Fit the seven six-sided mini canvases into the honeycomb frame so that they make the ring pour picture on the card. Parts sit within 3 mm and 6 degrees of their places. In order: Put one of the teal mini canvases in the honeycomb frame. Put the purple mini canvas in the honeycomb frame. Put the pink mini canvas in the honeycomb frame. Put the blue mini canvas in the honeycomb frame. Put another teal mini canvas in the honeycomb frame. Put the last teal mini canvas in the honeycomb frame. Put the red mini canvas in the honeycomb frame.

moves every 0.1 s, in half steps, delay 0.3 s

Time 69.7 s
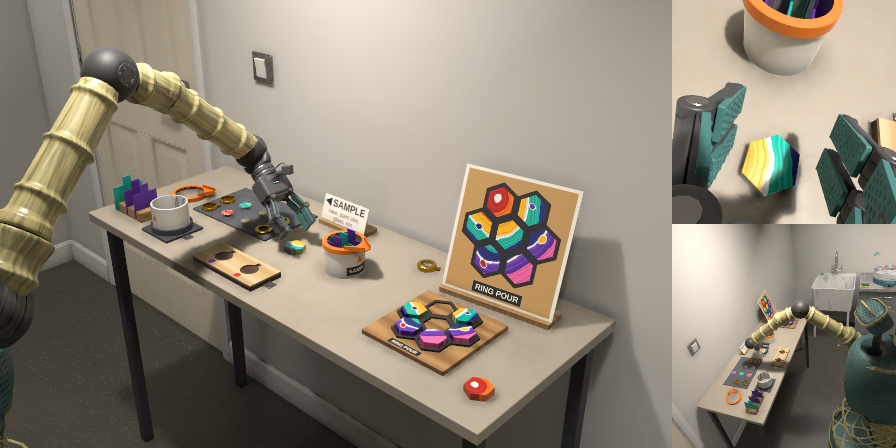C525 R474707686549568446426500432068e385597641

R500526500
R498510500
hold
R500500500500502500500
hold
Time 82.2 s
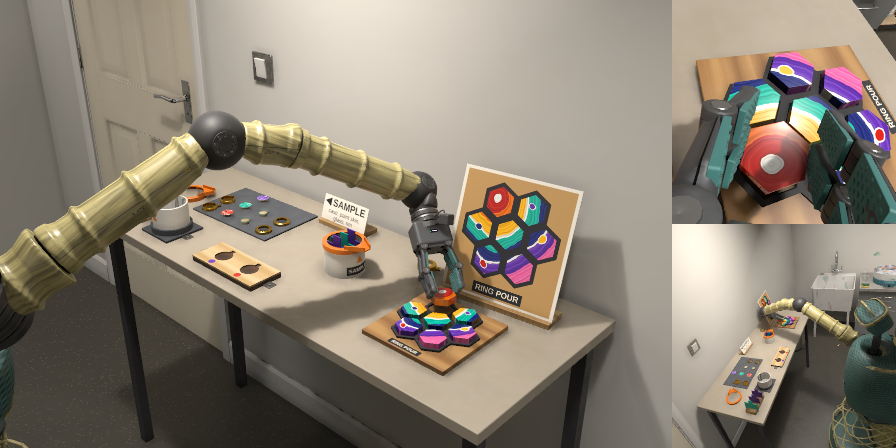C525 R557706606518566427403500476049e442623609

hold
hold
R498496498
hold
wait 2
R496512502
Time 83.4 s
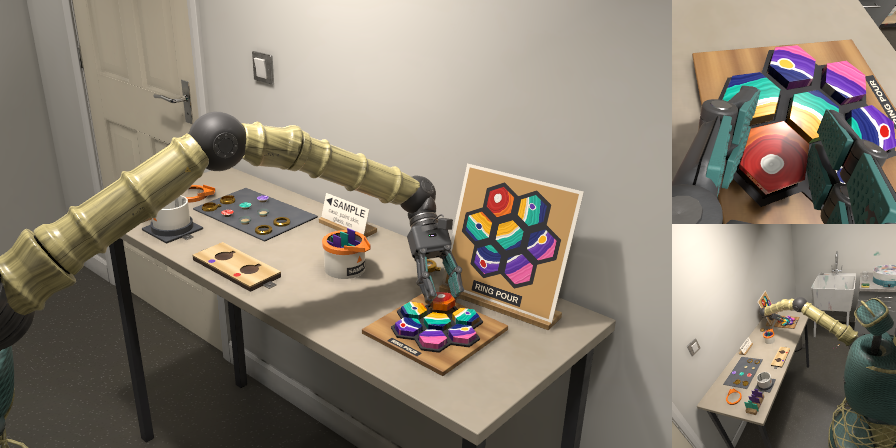C525 R556710606519566427403500475049e442623609

R498504500
hold
hold
hold
R500500500500500500510
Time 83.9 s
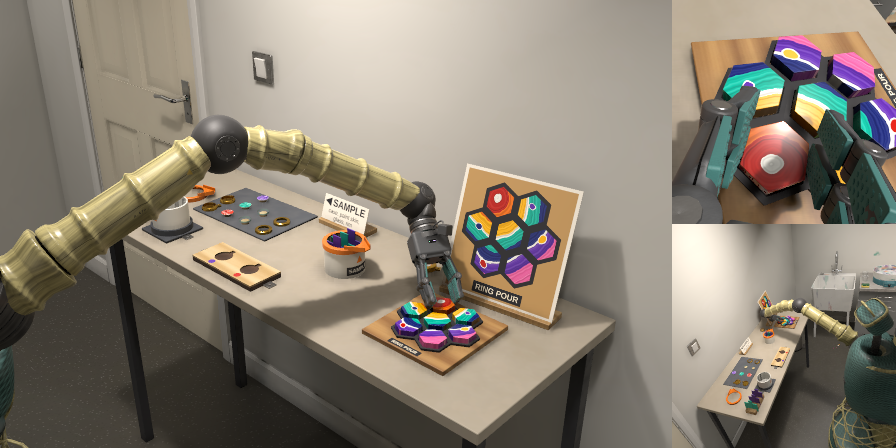C525 R556713606519566427403500475049e443625609

R500500500500500500504
R498490500
R498474500
R496456506
R494444514
R492434528500500500537
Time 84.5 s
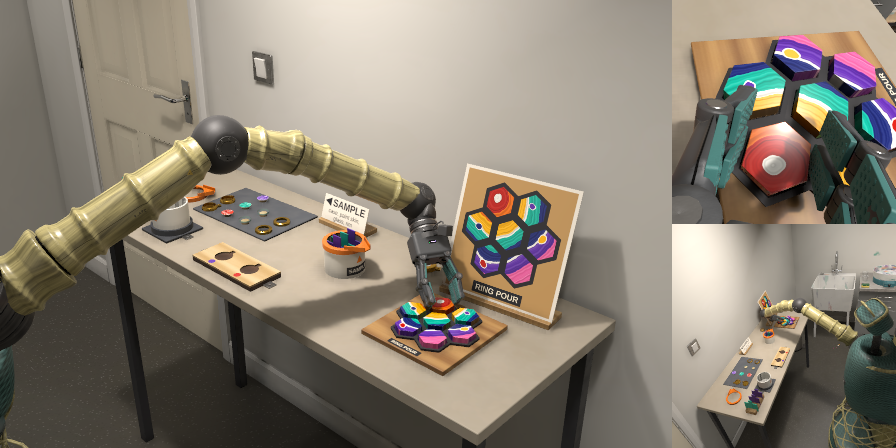C525 R556713606519566427403500475053e443625609

R488428540e480482514
R486426548e480486520
R486428554e482490520
R486438550
R488452538
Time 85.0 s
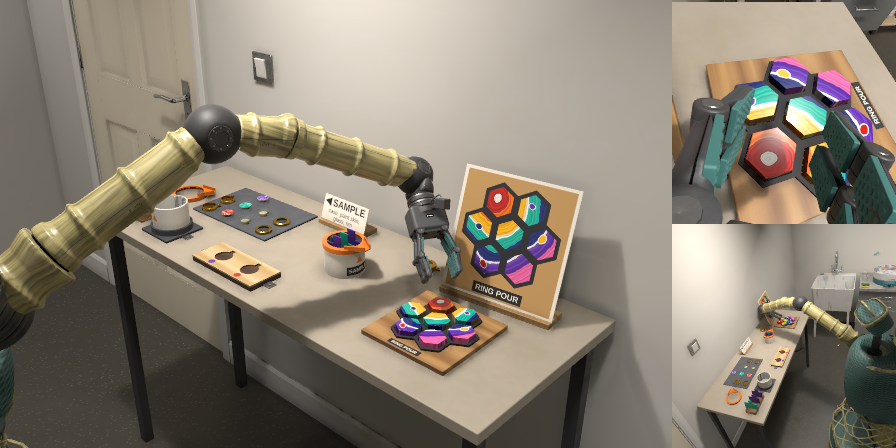C525 R555697612519566427403500475064e439619609

R492470524
R496488510
hold
hold
hold
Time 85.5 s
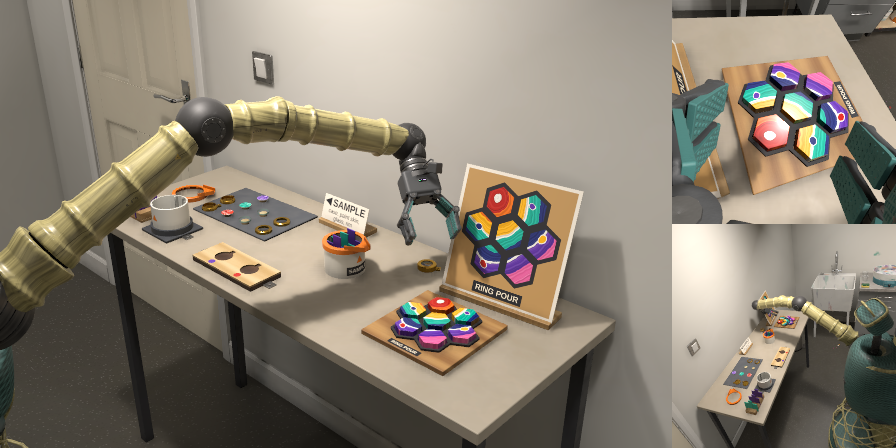C525 R552683623519566427403500475090e436617613

hold
R498498502
hold
hold
R498498500
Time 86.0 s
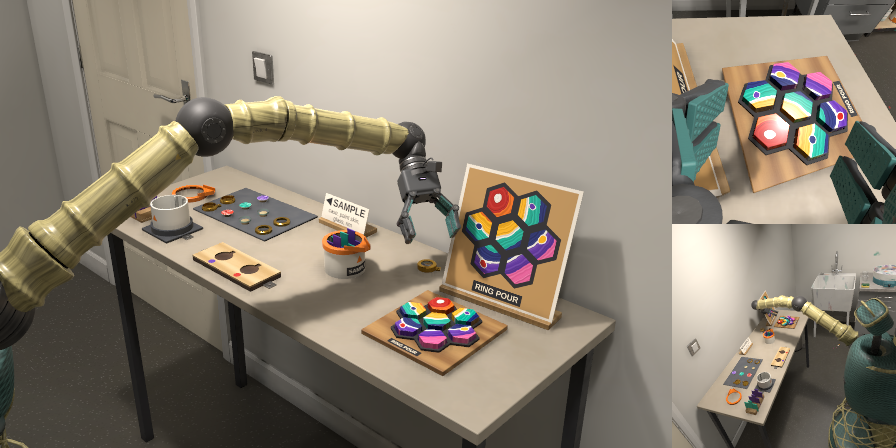C525 R552683623519566427403500475090e436617613

hold
hold
hold
hold
hold
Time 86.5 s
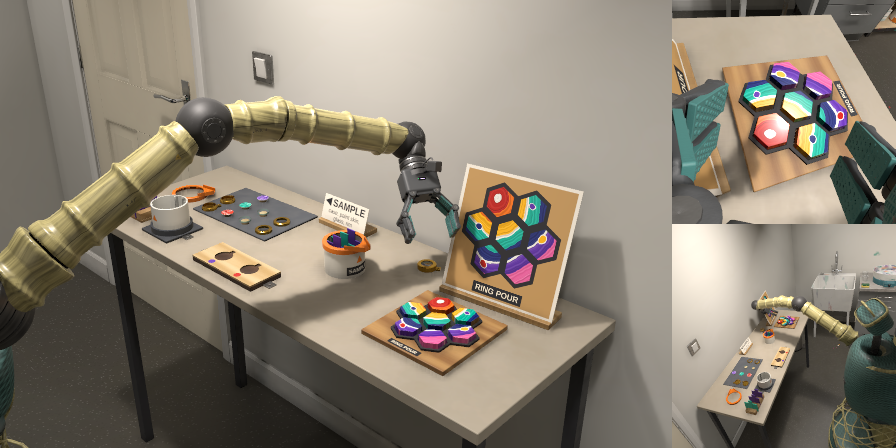C525 R552683624519566427403500475090e436617613

done
